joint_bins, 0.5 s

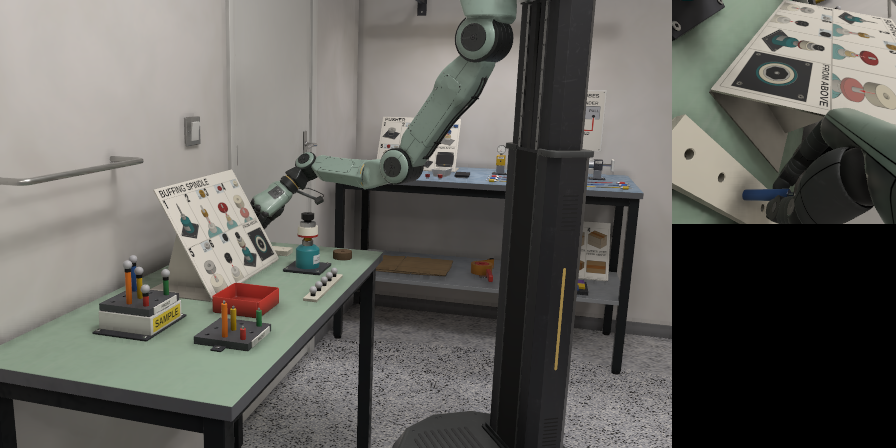R joints 51 29 62 45 -69 -118, 609 -432 67, 42 -39 -82, 69 72 0, 0, tips 19 44 149, 22 69 151, 8 53 78, -13 50 70. Torso joints 690. Base. Camera 831 1620 523, -22 -95 -21, -97 22 2

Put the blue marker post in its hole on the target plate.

129 125 146 125 115 137 0 128 128 128 128 128 128 128 128 128 128 128 128 128 128 128 128
